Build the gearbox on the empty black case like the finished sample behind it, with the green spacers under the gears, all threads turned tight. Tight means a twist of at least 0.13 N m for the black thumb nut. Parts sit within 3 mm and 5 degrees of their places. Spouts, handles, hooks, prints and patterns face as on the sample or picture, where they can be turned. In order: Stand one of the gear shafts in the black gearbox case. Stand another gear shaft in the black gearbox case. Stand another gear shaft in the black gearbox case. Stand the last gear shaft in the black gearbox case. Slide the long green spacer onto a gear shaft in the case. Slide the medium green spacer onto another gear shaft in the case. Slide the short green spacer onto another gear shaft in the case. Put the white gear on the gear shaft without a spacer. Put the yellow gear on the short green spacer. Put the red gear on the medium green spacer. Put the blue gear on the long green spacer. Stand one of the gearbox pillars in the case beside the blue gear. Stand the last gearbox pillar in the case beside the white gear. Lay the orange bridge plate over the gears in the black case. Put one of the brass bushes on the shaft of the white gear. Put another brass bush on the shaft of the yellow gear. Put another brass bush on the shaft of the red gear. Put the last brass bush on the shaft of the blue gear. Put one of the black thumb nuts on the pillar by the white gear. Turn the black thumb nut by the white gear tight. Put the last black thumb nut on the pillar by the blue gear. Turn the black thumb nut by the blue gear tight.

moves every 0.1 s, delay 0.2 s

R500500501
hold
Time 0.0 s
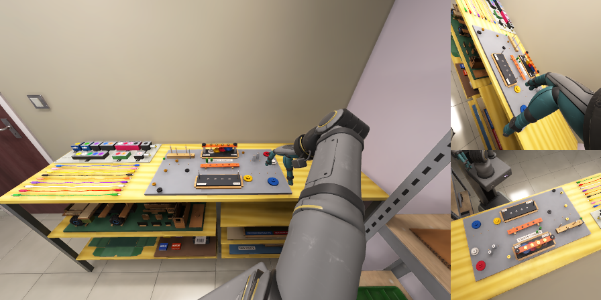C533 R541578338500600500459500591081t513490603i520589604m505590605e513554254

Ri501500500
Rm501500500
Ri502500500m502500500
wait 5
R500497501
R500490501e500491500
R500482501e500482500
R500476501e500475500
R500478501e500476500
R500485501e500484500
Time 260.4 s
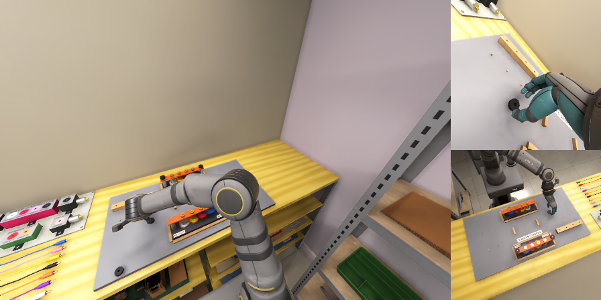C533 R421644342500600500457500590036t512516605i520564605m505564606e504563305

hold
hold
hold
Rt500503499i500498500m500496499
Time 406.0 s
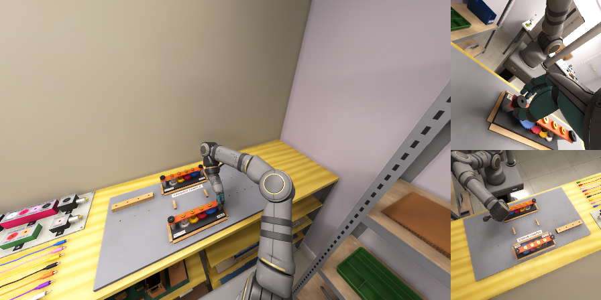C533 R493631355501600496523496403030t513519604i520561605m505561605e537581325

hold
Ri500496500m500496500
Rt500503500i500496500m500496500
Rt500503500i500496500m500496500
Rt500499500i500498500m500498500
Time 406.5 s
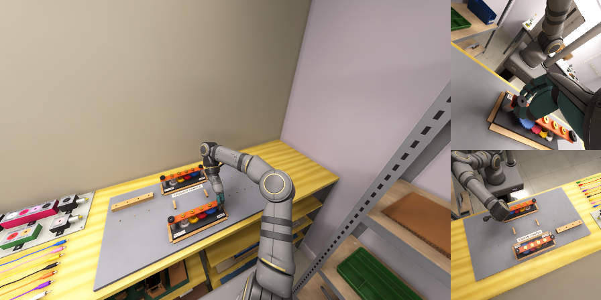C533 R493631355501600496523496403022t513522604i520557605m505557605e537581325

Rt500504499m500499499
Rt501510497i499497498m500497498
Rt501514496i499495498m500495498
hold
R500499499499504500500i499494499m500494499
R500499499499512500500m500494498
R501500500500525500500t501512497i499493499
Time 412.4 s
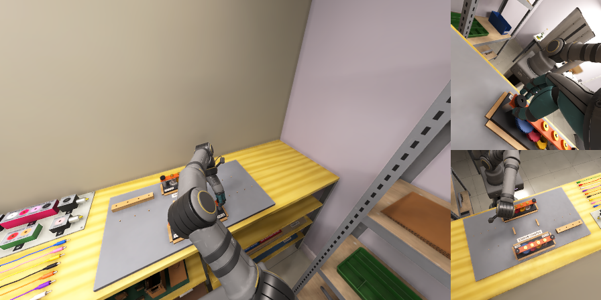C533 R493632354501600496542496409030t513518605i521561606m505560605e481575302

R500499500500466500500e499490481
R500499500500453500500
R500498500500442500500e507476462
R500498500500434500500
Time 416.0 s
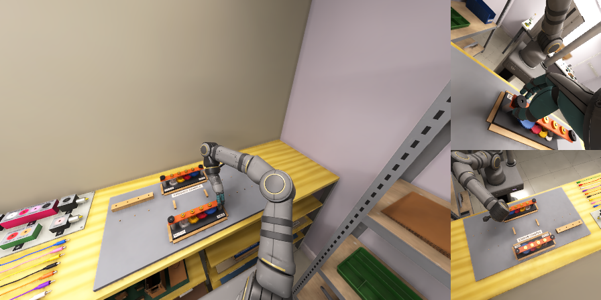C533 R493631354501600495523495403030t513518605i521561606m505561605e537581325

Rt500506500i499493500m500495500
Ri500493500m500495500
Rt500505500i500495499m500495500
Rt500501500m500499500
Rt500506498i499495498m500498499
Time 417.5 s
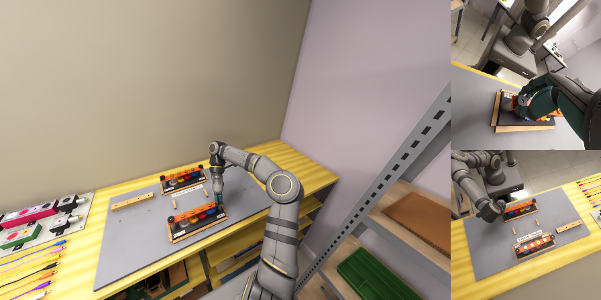C533 R493632354499600496474496404017t512524604i521554606m506554604e544578320

R500499500499572500500t503514497i499492498
R500499499499572501500t503515496m500495499
R500499499500572501500m500495498
R500499499500572500500e484460427
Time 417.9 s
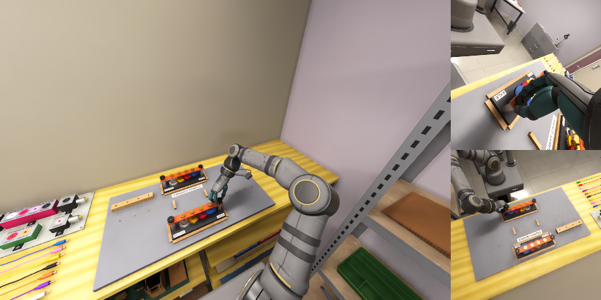C533 R493631354496600498411495455017t513524604i521554606m505554605e552568303

R500500499500571499500i498492497e479468430
R500502499499569499500e483480438
R501502499500566499500e485488447
R500501499500556500500e485492459
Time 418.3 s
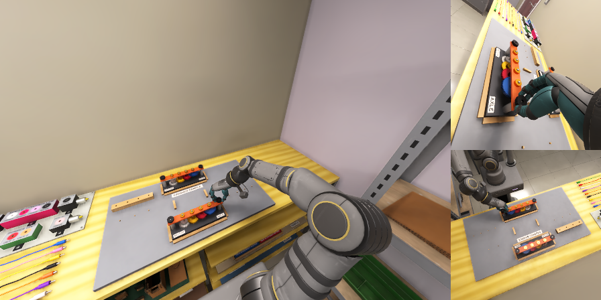C533 R493631354496600501407496537017t513524604i520553606m506554605e546556280

R499499499501543501500
R499499500501533501500e480495479
R499500500500528500500e480496484
R499500500500527499500
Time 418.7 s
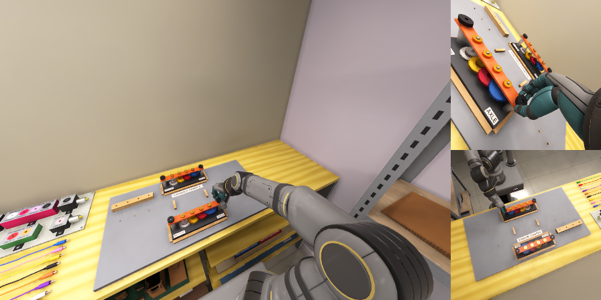C533 R493632354497600503443496582017t513525604i520554606m506554605e540554268

R499500499500528500500
R498500500500531500500
R499499500500533500500
R499499501501535499500
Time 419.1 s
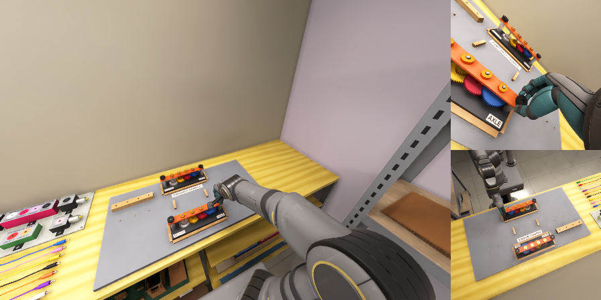C533 R493632354498600503474497596017t513525604i520554606m506555605e538553266

R499499501501542499500
R499500501500554499500e473494527
R498500502500564499500e454494532
R499500502500570499500
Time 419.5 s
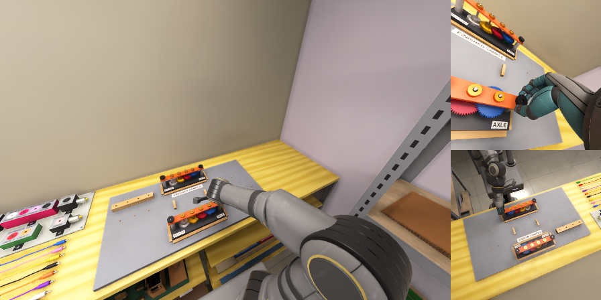C533 R493632354500600503522497597017t513525604i520554606m506554605e534552272

R499499501501572498500e410505513
R500498501501572498500t504514495i498490497
R499498501501572498500e404528511
R499498502500572499500
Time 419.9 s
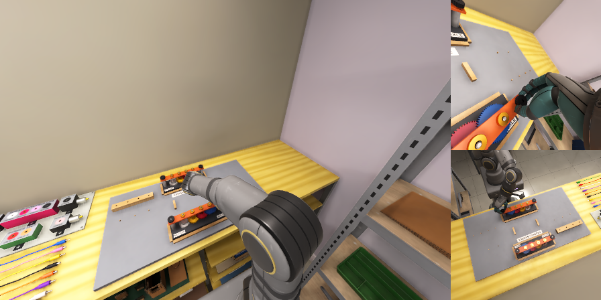C533 R493632354503600501587497549017t513524604i520554605m506554605e508553279

R499499501500572500500e441538537
R499500501499571500500
R500499501499568500500
R500499501499563500500
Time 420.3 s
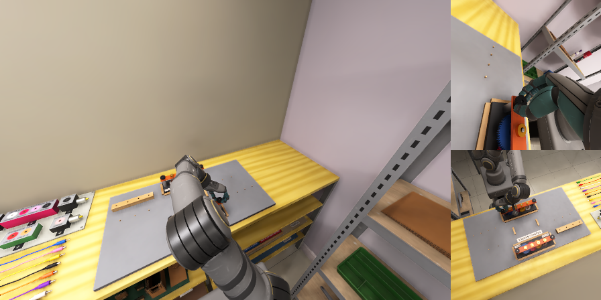C533 R493632354504600499594496466017t514524604i520554605m506553604e485565288

R500499501499553500500
R500499501499541500500
R501498500500527501500
R501498500500514501500t501514496m500496499
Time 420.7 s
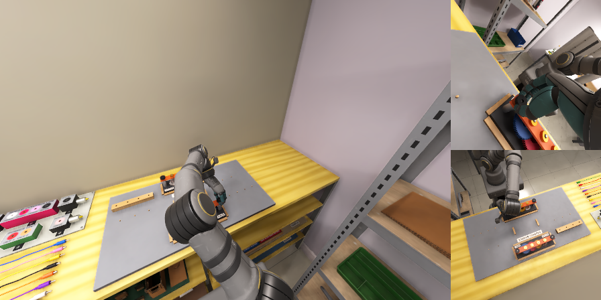C533 R493632355503600496552495415017t515524604i520554605m506553604e481574300

hold
hold
hold
Rt500508498i499496499m500498499
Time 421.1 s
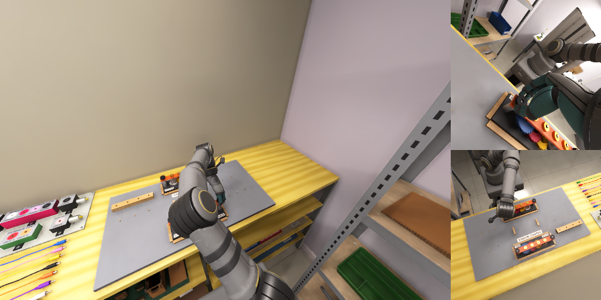C533 R493632355502600496542495409018t514524604i520554606m506554605e482575302

Rt500500499i500499500m500500499
Rt500499500i500501500m500501500
Rt500499500i500502500m500502500
Rt500498500i500502500m500502500
Rt500498500i500503500m500503500
Rt500496500i500505500m500505500
Rt499497500
hold
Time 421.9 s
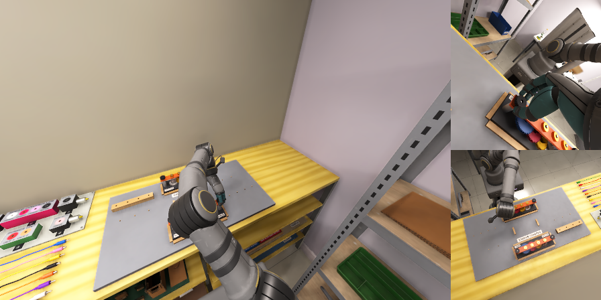C533 R493631355501600496542495409026t514520604i520558606m506558605e482575302

hold
R500500500500496500500
R500499500500488500500
R500499500500475500500
R500498500500461500500
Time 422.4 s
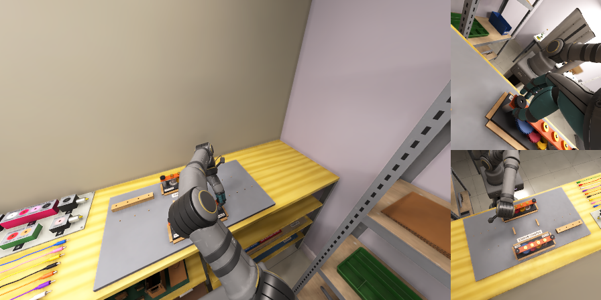C533 R493632354501600496544495410030t513518604i520561606m506560605e481575301

R500498500500449500500e501482469
R500498500500440500500
R500499500500434499500e520468456
R500499500500432499500
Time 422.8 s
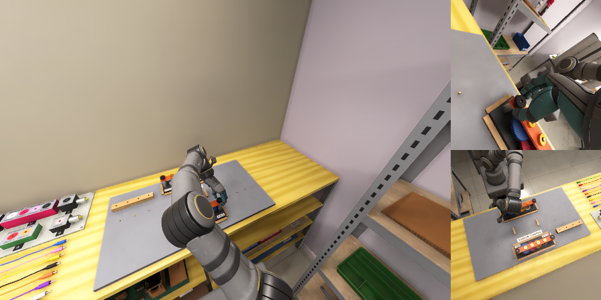C533 R493631354503600497585496448030t513518604i520561606m506560605e481569292

R500499500500431499500e549462460
R501499500500431500500
R501500500500433500500
R501503500500437500500e612478511
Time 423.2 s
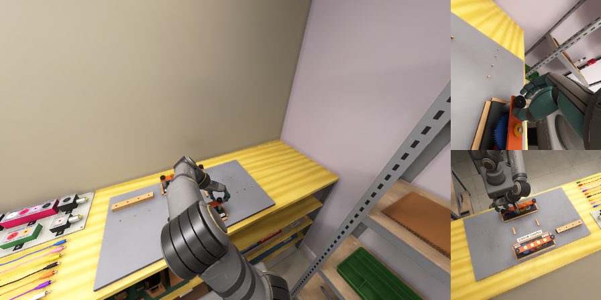C533 R493630355505600500599495516031t513518604i520561606m506560605e496557277

R500504500500439500500e619496525
R499501501500438501500e617514523
R499498501501435502500
R500498501501433502500
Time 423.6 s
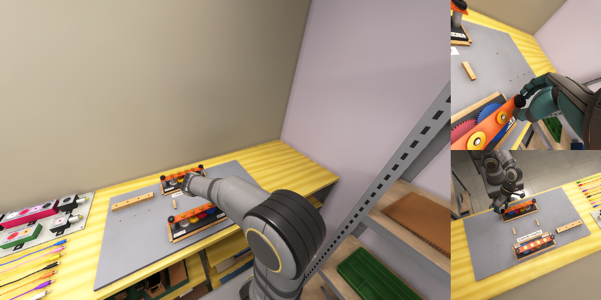C533 R493632354503600503552496585031t513518604i520561606m506560605e534553282

R501498501501432501500e587551501
R501499501501431501500e574557502
R501499502501431501500
R501499502501431501500
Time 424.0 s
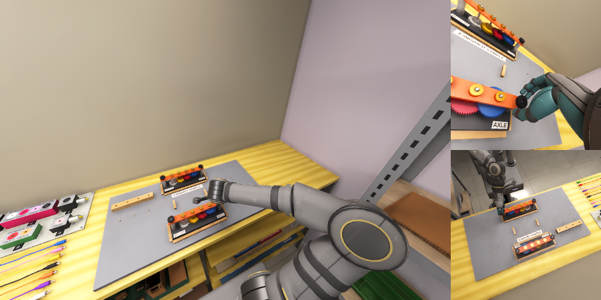C533 R493631354499600504484496599031t513518604i520561606m506560605e565569283

R501500502501431501500
R501501502501431500500e516580550
R500501501500430500500
R499501501500430500500
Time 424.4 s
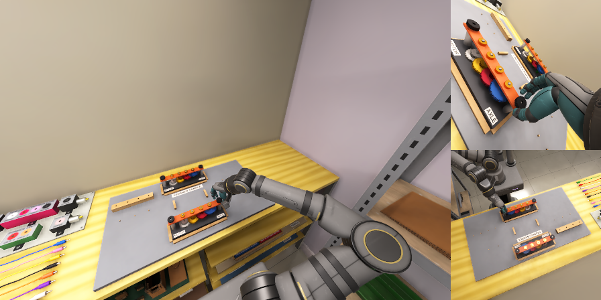C533 R493631354495600502412495548031t513518604i520561606m506560605e580596295

R499501501500431501500e469532556
R499501501500435501500
R500501501501442500500e462511544
R500500501501454500500
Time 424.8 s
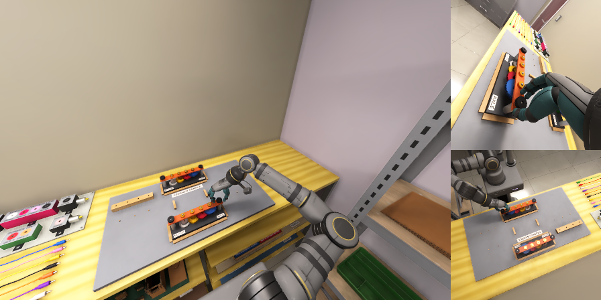C533 R493631354494600497405494469031t513518604i520561606m506560605e572609313

R500500501501467500500
R500500501500481500500
hold
hold
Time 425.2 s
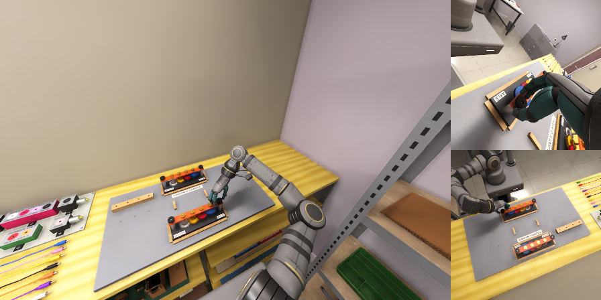C533 R493632354495600496427493432031t513518604i520561606m506560605e562611323

hold
Ri500498499
Rt500504500i500493499m500496500
Ri500494500
Rt500504500m500496500
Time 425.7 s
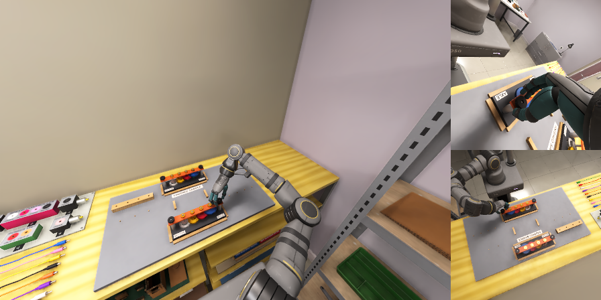C533 R493632354496600495430494429029t513518604i520559605m506560605e562611323

Rt500504500i500496500m500496500
Rt500499500m500496500
Rt500504499m500499500
Rt501513496i499493498m499496498
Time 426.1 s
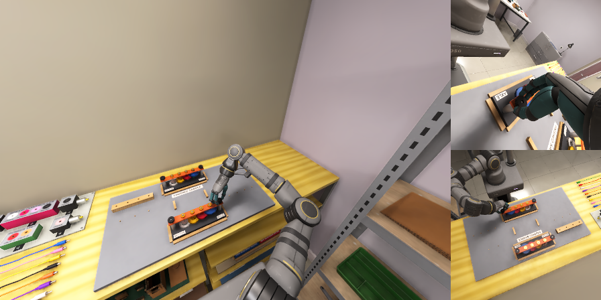C533 R493632354496600496430494429021t513522604i520554605m506555605e562611323

Rt502522492i498490496m499492496
R500500500500503500500t502523492i498488496m499491496
R499500500500508500500t502523492i498488496m500490496
R499499500500517499500t502525490i498487495m500488495
R499499500500526499500e519500483
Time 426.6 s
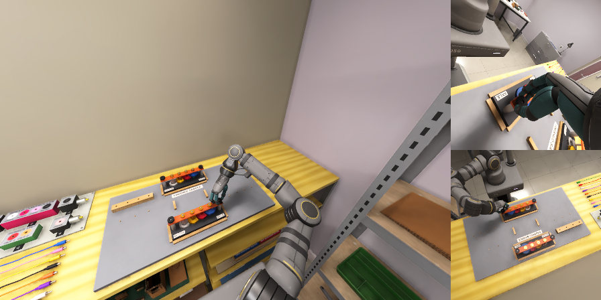C533 R493632354495600496428494431016t513525604i521552605m505554604e563611322

R500500500500533500500i497486495
R500500500500538500500t502525490m499487495
R500499500500540500500e527494469
R500500500500541500500
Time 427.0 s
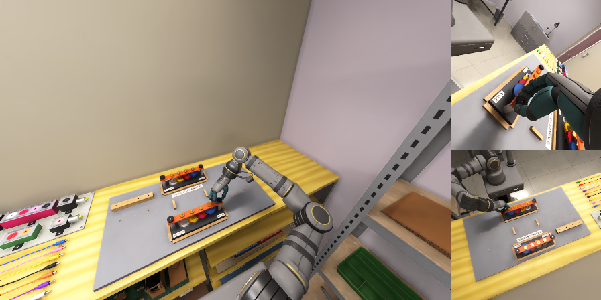C533 R493631354495600497408495461016t513525604i521552605m505554604e570609315

R500500500501541500500t502523492i497488496m500489496
R500500500501541500500t501521493i498489497m500490496e518481466
R500500500500541500500t501519494i498490497
R500500501500541501500t501517494m500491496
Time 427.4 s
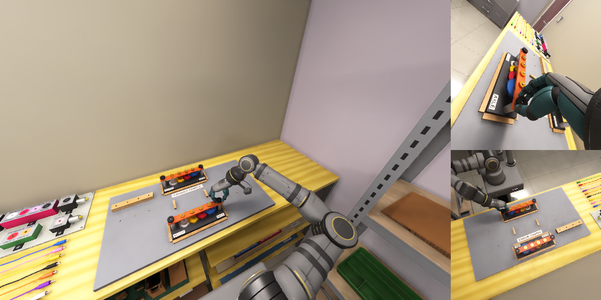C533 R493632354495600501401495515016t513525604i521552606m505554605e578605304

R500500501500540500500t501515495i498492497m500493497
R500500500500538500500t501513496i498493497e497460470
R500500500500532500500t501512497
R500500500500525501500
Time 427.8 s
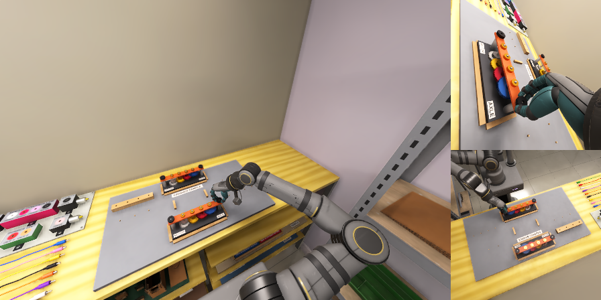C533 R493631354496600503419495558017t512524604i521552605m506555605e579593293

R500500500500516501500t502516495i498491497m499491496
R500500501500509500500t503519494i498490497m499490496
Rt503520493
Rt503521493m500489496
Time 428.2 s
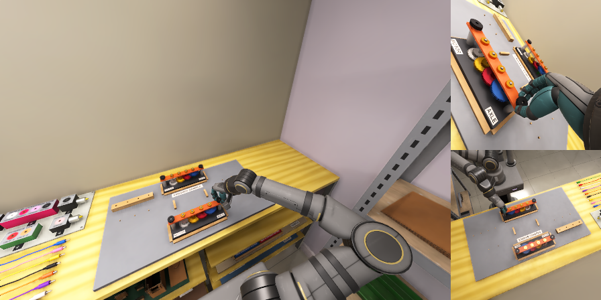C533 R493631354496600504431494572017t512524604i520552605m505554605e577585288

hold
Rt503520493m500490496
R500500501499505500500t503519494
R500500501500512500500t503517494i498491497m500491496
R500500501500524500500t502516495i498492497
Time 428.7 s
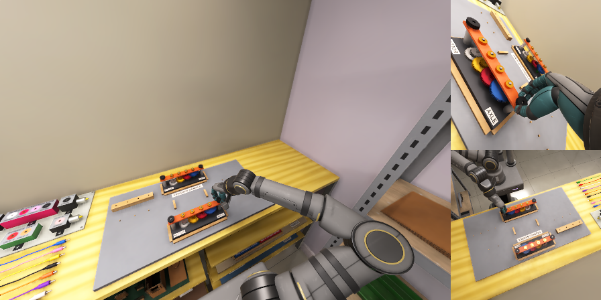C533 R493631354496600504432495573016t512524604i520552605m505554605e576584288

R500500500500535500500t502515495m499492497
R500500500500538500500
R500500500500533500500m499492497
R500500501500523500500t503516495
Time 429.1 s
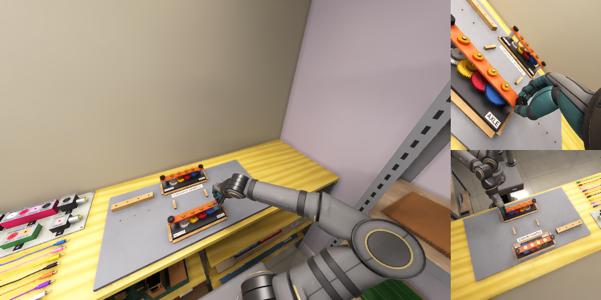C533 R493631354498600505466495594016t512524604i520552605m505554605e567570282

Rt503517494i498491497m500490496
Rt503518494
hold
Ri499490497
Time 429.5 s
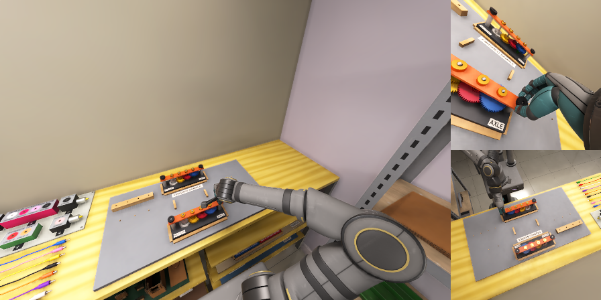C533 R493631354499600505480495598016t512524604i520552605m505554605e561564281

hold
R501500500500504500500
R501500500500510500500
R501500500500519500500t503517495i497492497
R500500501500528500500
R500500500500531500500t504515495m500491496
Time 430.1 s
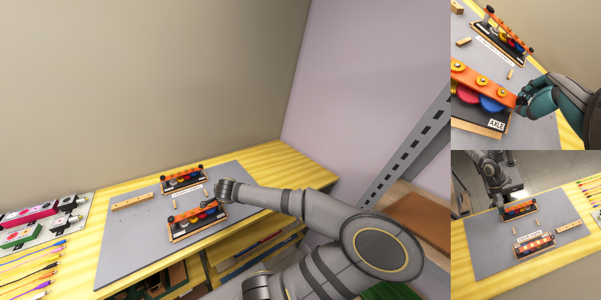C533 R493631354499600505486495599016t512525604i521551605m505555605e558562280

R501500500500528500500i498492497
R501499500500519500500t504514495
R501499500500510500500t504515495
Rt505517494i499491497m499489495
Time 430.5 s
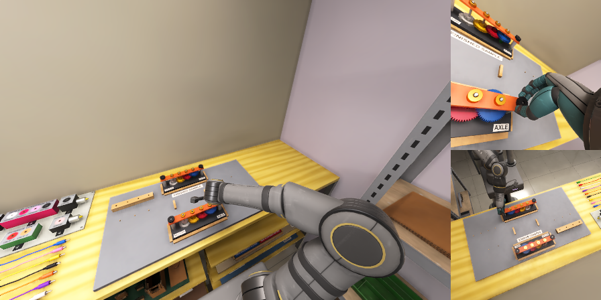C533 R493631354501600505519495598017t512524604i520552605m506555605e547556281

R501500500t506520493i498490497m499488495
Rt506521493
Rt506520493
Rt503510497i499495498m499494498
Rt500499500i501500500m500499500
Rt500499500i501501500m500501500
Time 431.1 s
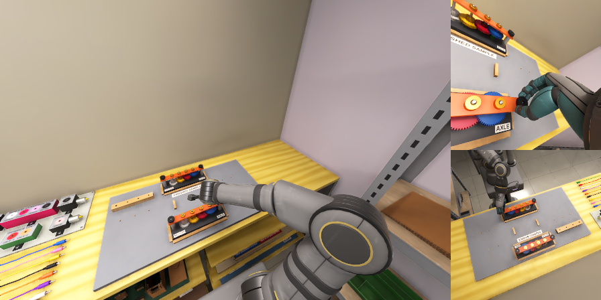C533 R493631354501600505524495597017t511524604i520552605m505555605e545556281

Rt500498500i500502500m500502500
Rt500498500i499502500m500502500
Rt500497500i499503500m500503500
Rt501496500i499507499m500504499
Ri499508499m500502499
